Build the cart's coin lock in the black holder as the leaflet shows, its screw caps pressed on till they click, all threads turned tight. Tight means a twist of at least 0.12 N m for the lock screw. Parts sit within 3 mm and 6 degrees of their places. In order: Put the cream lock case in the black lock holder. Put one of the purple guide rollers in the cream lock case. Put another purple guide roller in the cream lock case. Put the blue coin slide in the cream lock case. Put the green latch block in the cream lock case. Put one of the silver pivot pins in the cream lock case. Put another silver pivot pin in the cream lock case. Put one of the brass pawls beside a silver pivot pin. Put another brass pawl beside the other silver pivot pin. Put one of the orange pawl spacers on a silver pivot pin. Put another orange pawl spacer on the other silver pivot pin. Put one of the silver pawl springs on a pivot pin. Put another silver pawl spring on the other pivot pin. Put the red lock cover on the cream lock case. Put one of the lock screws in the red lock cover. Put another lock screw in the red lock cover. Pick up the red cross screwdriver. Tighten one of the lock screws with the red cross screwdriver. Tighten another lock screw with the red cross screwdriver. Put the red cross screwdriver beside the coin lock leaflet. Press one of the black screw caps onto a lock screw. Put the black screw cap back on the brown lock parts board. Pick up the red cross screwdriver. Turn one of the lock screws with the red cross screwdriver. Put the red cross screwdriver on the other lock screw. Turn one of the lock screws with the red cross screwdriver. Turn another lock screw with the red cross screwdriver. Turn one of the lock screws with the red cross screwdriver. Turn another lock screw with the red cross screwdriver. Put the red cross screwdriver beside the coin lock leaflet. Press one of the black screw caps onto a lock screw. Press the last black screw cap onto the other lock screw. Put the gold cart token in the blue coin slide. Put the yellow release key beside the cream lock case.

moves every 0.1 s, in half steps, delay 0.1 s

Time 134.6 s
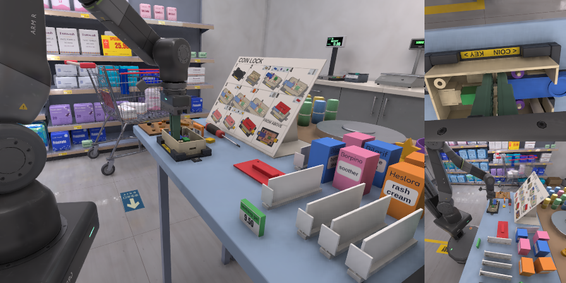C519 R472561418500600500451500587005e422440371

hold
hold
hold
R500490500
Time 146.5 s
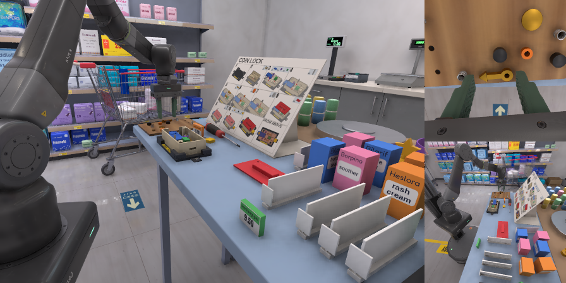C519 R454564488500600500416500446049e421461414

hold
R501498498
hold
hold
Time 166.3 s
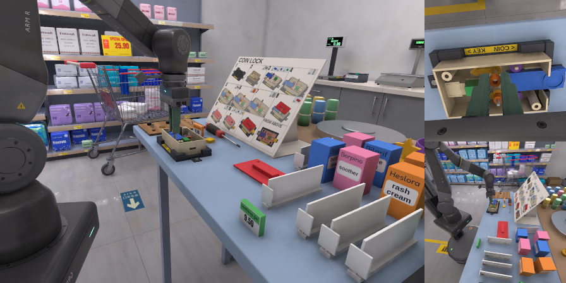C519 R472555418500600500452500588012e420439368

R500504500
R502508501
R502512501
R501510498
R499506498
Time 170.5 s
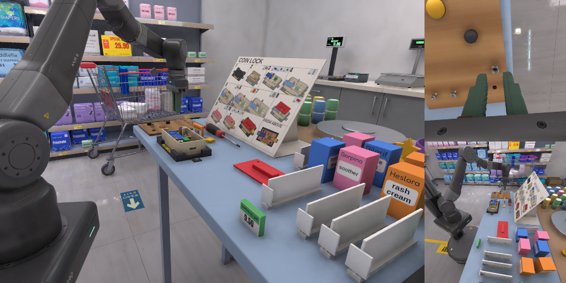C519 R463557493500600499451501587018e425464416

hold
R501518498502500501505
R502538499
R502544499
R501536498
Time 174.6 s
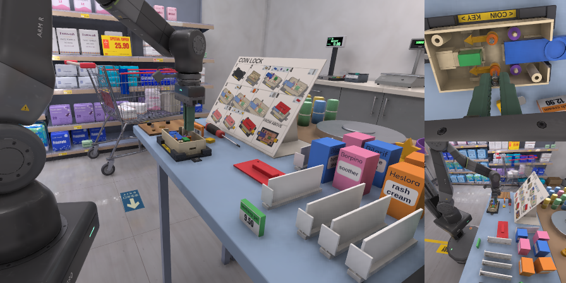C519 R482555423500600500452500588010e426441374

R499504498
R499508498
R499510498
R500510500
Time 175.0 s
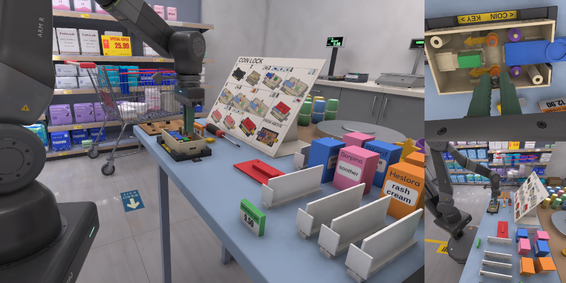C519 R482556423500600500452500588010e426442375

R500508500
hold
hold
R499498498
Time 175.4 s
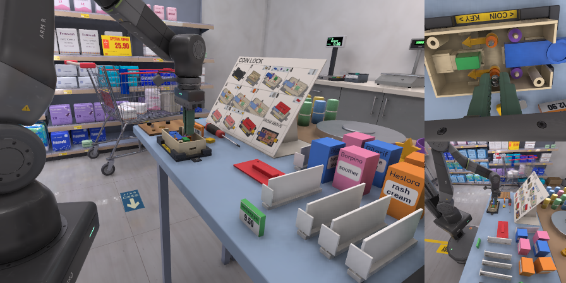C519 R482558423500600500452500588010e427442375

hold
hold
hold
R501506498
R501512498
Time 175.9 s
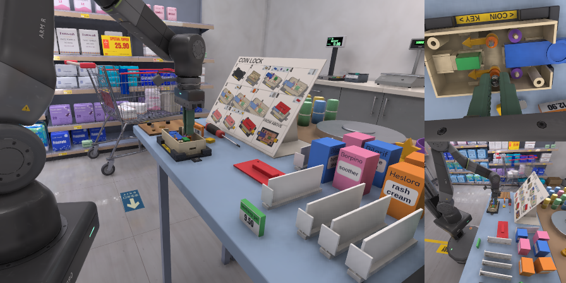C519 R482558423500600500452500588010e427442375

hold
R499502498
hold
hold
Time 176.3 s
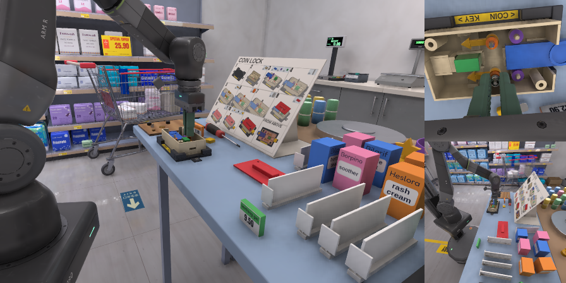C519 R482559423500600500452500588010e427442376

hold
R500498500500500500510
R500498500500500500506
hold
hold
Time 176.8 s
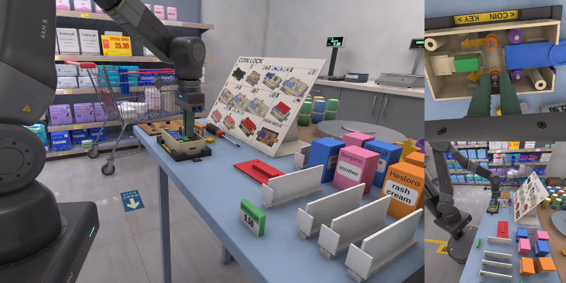C519 R482559423500600500452500588013e427442376

hold
hold
R499496498
R499484498
R498470499
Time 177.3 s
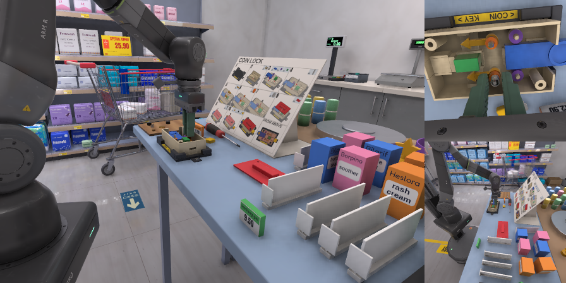C519 R482559423500600500452500588016e427442375

R489470510
R477476523500498500500
R461484543
R446490560500496500500
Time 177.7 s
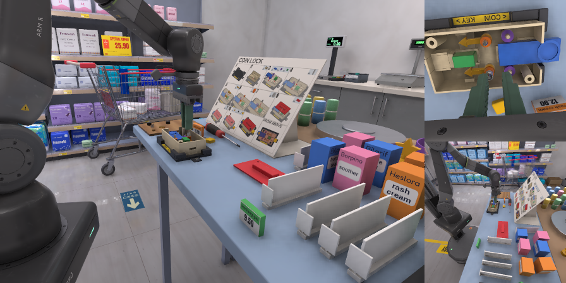C519 R479553427500600500451500587016e424441375

R437496572500494500500
R434498575500494500500
R434500575502494501500
R434500575502494501500
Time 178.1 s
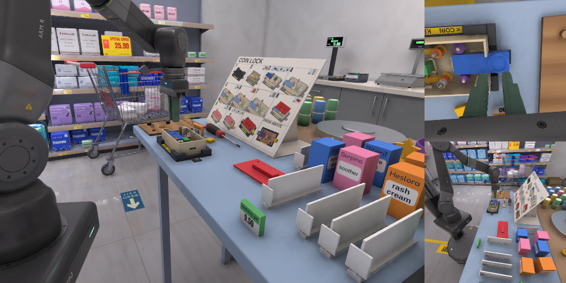C519 R465552443500600499448501585016e420443381

R434498575502494501500
R434500575500494500500
R438506570
R444512563502496501500
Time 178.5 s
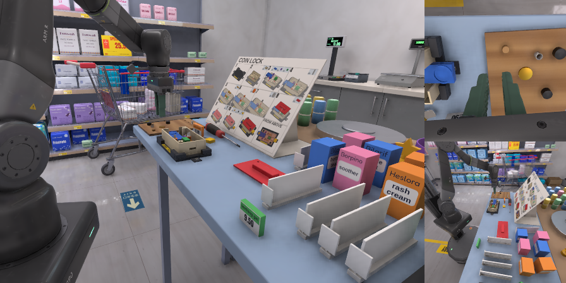C519 R451553459501600499444501583016e416446390

R461516543
R479518523
R494514509
hold
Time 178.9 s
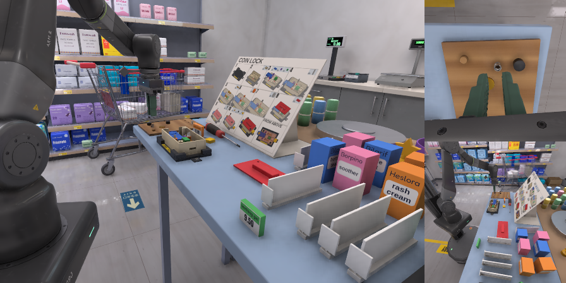C519 R444556468501600500443500582016e414448395

hold
hold
hold
R499520498500500500503
R499538498
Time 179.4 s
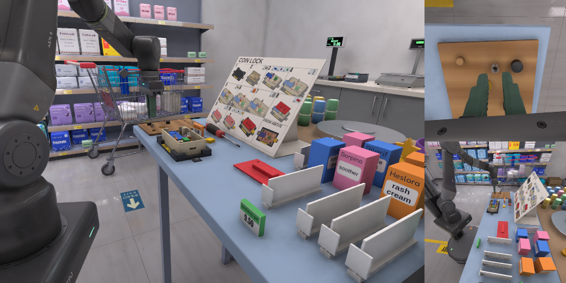C519 R444557468500600500443500582016e414448396

R501544498
R501536498
R501520498
hold
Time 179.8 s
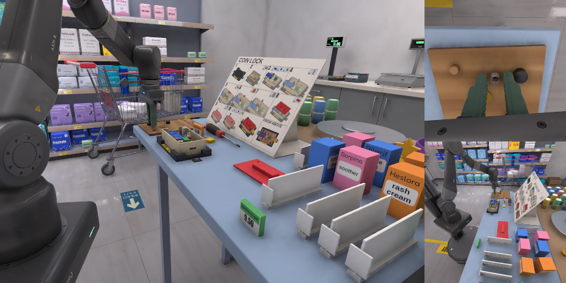C519 R444566468500600500443500582019e415451400

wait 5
R499500498
hold
hold
hold
R501498498500500500481
hold
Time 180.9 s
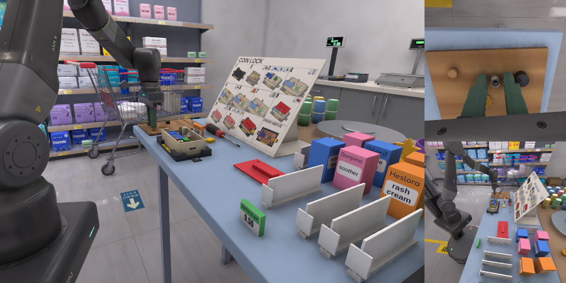C519 R444566468500600500443500582019e415451400

hold
hold
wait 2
R501490498
R501472498
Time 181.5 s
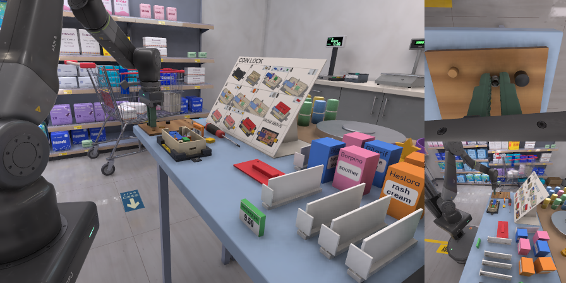C519 R444566468500600500443500582010e415450399

R505456489
R513444476500502500500
R524448457499504502500
R536462435499504502500
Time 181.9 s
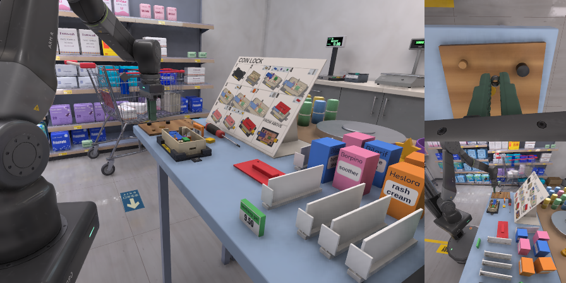C519 R446556465500600500444500583010e415446391

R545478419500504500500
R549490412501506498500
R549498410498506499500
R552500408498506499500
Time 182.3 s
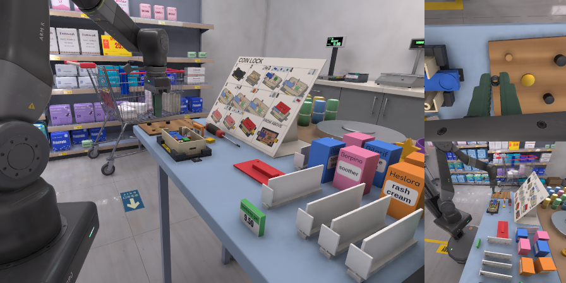C519 R455552447500600501447500585010e417442379

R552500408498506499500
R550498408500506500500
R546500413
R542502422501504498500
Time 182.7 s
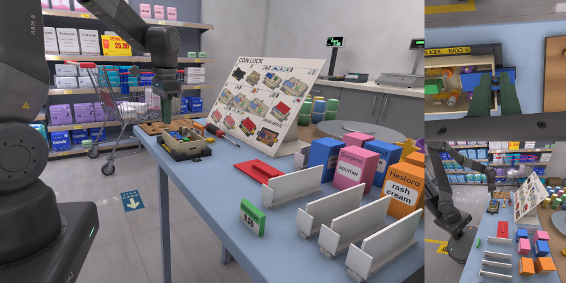C519 R466552428499600500450499587010e418439370

R532508442
R520512466498502499500
R508512486
hold
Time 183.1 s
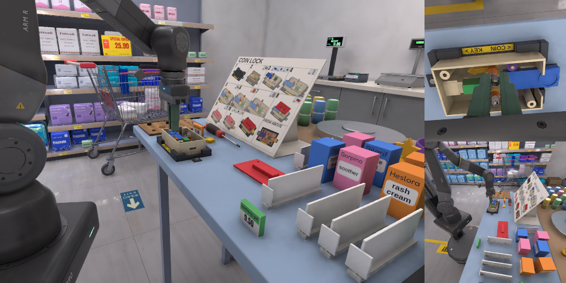C519 R472554418500600500452500588010e420439367

hold
hold
R501504498
R501508498
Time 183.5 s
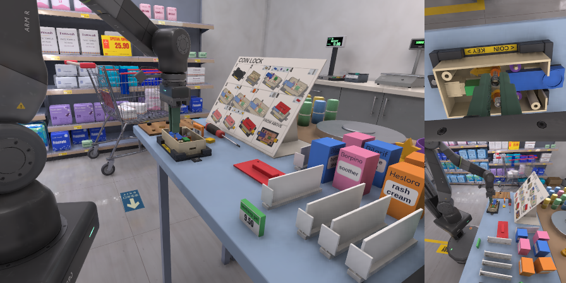C519 R472555418500600500452500588010e420439368

R501512498
R498510499
R499506498
R501502498
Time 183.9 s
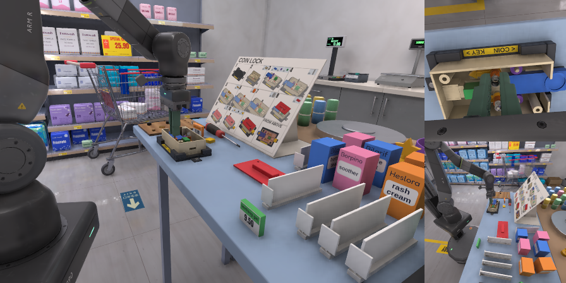C519 R472557418500600500452500588010e421439369

R501500498
hold
hold
R499506498
R499512498
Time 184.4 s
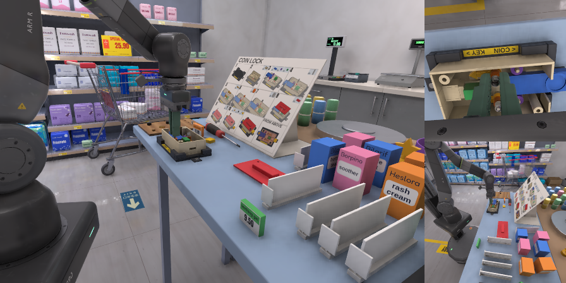C519 R472558418500600500452500588010e421439369

R500510500
hold
hold
hold
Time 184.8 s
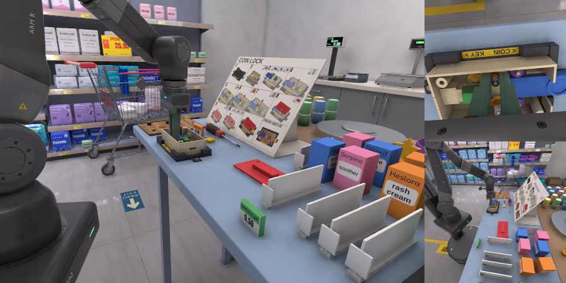C519 R472559418500600500452500588010e421440370

R501498498500500500510
R501498498500500500506
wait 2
R499494498
R499486498
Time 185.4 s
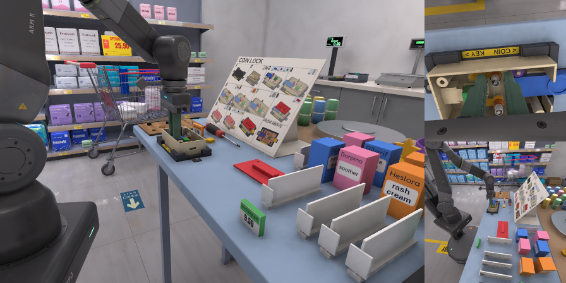C519 R472559418500600500452500588016e421440370

R498482499
R500480500
R501484498
hold
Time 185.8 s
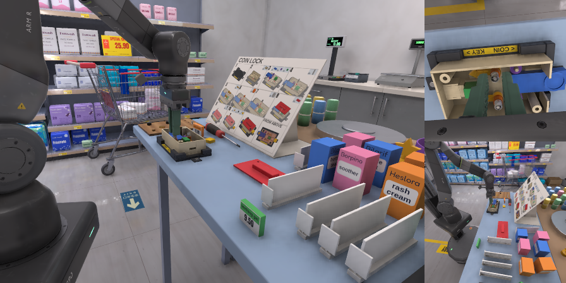C519 R472555418500600500452500588016e420439368

hold
hold
R511492490500500500540
R526484482500500500540
R549484465500498500540
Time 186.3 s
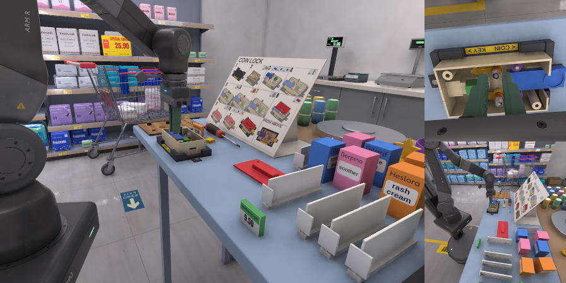C519 R474554417500600500452500588019e420439367

R568490454500498500540
R581496445500498500532
R586500442
R586500440
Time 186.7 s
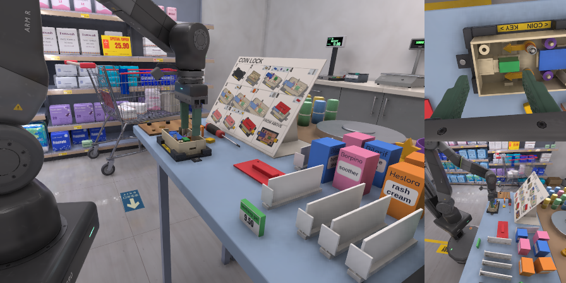C519 R489552407499600500451500587083e427440366

R586500440501498498500
R586498440
R586498440
R586498442498498499500
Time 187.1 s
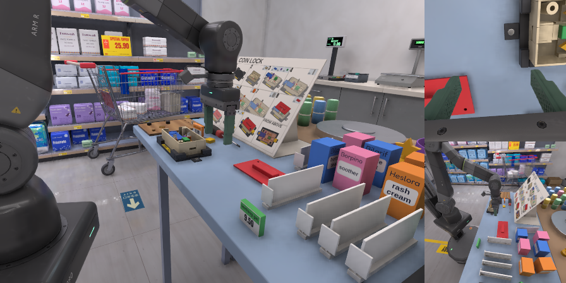C519 R507552395500600501450499586084e437443366

R586500442
R581506445
R572512449501498498500
R549518464
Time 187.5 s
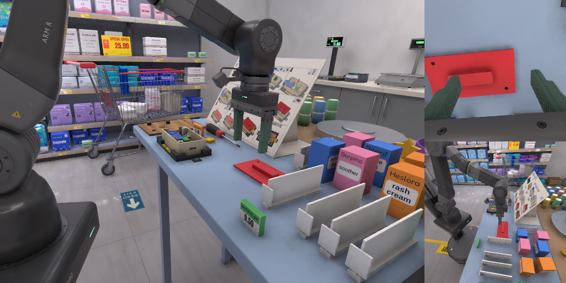C519 R525553383499600500449500586084e450447365

R528520481
R510512492
hold
hold
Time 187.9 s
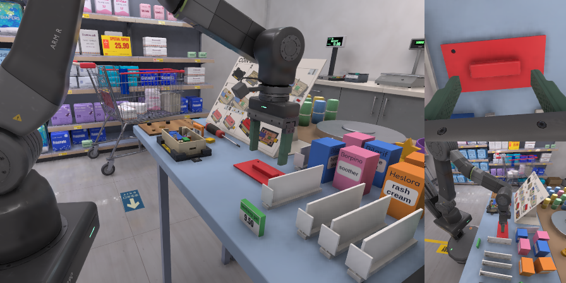C519 R531557379500600500448500585084e454449365

hold
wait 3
R496498501
hold
hold
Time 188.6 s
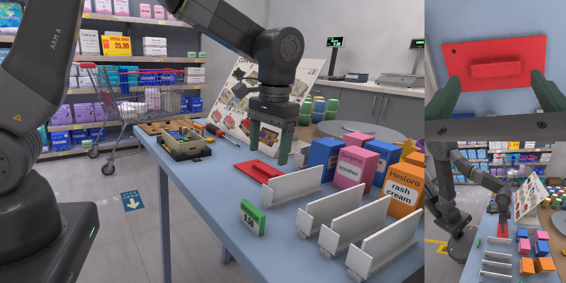C519 R531557379500600500448500586084e453449365

hold
R498510499
R498524499
R498534499
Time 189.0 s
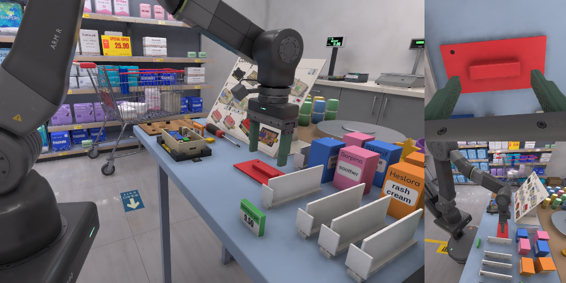C519 R531559379500600500448500586084e454450366

R498538499
R498532499
R498522499
R498510499
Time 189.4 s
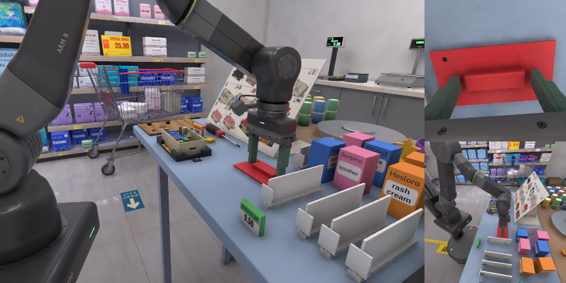C519 R531566379500600500448500586084e458452367

R498502499
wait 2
R498498499500500500460
R498498499500500500460
R498498499500500500460
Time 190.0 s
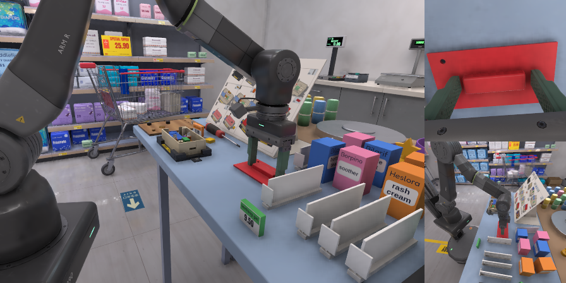C519 R531566379500600500448500586084e458452367

hold
R499498498500500500490
R501498498500500500490
R500490500500500500490
